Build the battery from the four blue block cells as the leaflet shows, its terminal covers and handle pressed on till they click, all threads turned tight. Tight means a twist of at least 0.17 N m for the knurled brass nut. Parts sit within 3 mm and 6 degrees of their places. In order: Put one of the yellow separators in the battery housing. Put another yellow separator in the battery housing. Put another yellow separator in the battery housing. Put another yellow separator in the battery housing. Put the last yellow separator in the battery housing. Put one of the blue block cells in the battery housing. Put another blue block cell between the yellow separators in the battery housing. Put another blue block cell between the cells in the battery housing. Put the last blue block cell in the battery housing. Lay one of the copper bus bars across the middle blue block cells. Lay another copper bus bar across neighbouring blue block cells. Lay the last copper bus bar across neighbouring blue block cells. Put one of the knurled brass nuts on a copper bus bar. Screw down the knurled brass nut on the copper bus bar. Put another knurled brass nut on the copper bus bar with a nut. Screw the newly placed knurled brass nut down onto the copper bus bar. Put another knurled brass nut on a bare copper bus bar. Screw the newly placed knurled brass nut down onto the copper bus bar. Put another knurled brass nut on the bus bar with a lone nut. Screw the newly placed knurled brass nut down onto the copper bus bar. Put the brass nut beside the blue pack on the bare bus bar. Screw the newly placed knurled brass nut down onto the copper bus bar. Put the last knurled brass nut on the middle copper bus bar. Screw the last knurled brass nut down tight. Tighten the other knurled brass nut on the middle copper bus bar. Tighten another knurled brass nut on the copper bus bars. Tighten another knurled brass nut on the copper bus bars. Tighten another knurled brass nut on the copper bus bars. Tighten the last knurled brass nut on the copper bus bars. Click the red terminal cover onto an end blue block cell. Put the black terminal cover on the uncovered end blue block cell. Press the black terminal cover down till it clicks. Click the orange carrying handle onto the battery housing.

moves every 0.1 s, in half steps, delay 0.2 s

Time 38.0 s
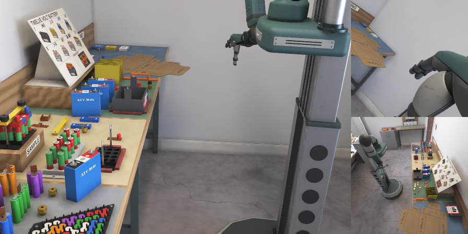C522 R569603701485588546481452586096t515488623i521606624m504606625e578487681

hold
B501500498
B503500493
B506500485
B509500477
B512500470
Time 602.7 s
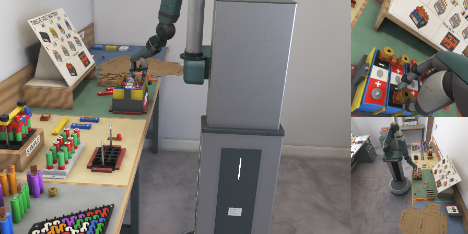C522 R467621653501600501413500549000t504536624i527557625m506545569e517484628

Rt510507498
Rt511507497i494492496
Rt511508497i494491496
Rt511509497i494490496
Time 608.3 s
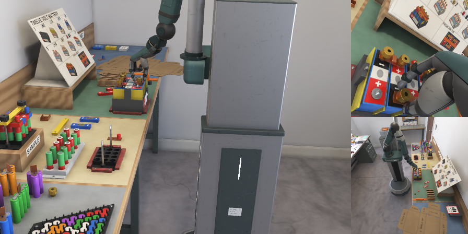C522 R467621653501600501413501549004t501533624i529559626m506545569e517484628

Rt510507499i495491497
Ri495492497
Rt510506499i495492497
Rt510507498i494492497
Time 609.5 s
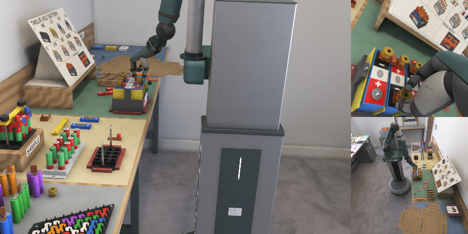C522 R467621653501600501413500549008t516531624i516562626m506545569e517484628

Rt495498499i505502499
Rt488501500i510499500
Rt486505500i513495500
Rt490507500i510493500
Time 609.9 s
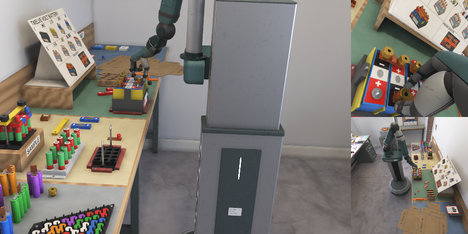C522 R468621653501600501413501549013t514527624i518565625m506545569e517484628

Rt498509500i503492499
Rt505511499i496490498
Rt508512498i493488496
Rt509507499i494491497
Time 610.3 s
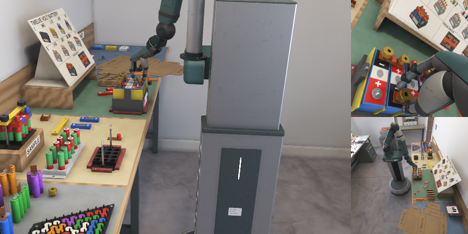C522 R467621653501600501413501549001t503535624i529558625m506545569e517484628

Rt509506499
Rt510506499i496491497
Rt510507497i495491496
Rt511508497i495491496
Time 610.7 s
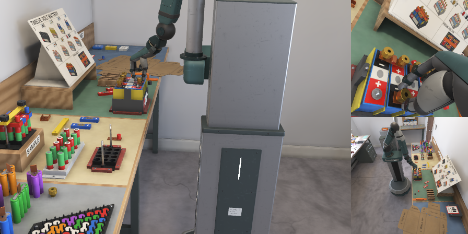C522 R467621653501600501413500549002t505535624i526558626m506545569e517484628

Rt511509497i494491496
Rt511510497i495490496
hold
Rt508512496i499488496
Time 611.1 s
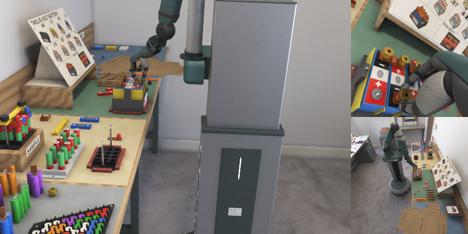C522 R467621653501600501413500549006t510532624i520561626m506545569e517484628

Rt503499500i498500500
Rt503496500i499503500
Rt502496500i499504500
Rt497497499i502503499
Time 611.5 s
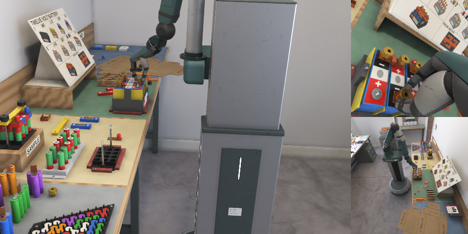C522 R467621653501600501413500549009t516530624i515563626m506545569e517484628

Rt490500500i508500500
Rt486504500i513496500
Rt487507500i512494500
Rt494508499i505493499
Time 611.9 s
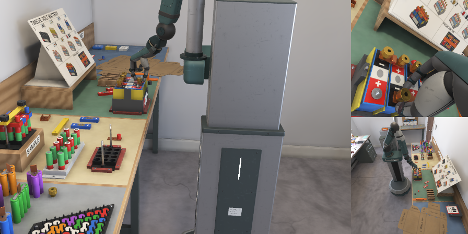C522 R468621653501600501413501549013t510527624i521565626m506545569e517484628

Rt502510499i498491498
Rt508511498i494488497
Rt510507500
Ri495491497
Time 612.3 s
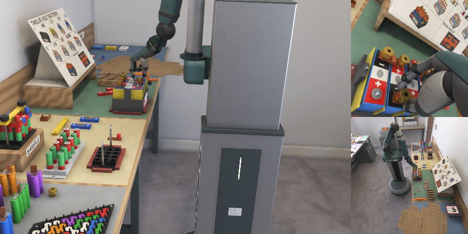C522 R467621653501600501413500549000t503536624i528557625m506545569e517484628

Rt509507499i495492497
Rt510507498
Rt511507497i495491496
Rt512508497i495491496
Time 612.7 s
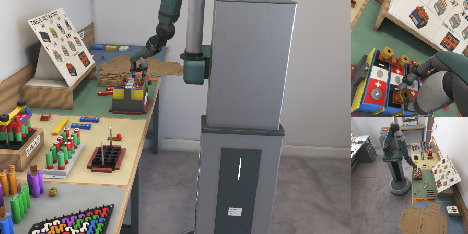C522 R467621653501600501413500549002t505535624i525558626m506545569e517484628

Ri494490496
Rt511511497i495489496
hold
Rt505500500i498500500
